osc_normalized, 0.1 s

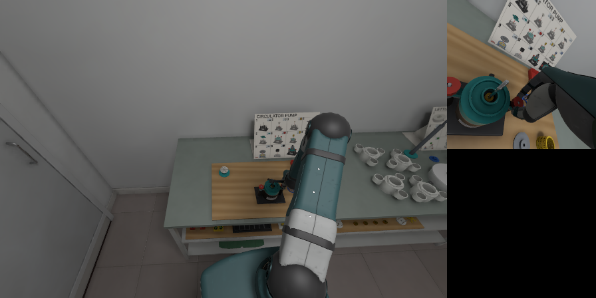R 499 -258 872, -1 0 -100, 85 -53 -1, 10, tips 12 29 124, 16 63 125, 6 45 77. Camera 19 159 1739, 67 -12 -73, -18 -98 0

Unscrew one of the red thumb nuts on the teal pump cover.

[0.000, 0.000, 0.000, 0.000, 0.000, 0.000, 1.00, -0.004, 0.007, 0.001, 0.004, -0.008, -0.004, 0.000, 0.000, 0.000]
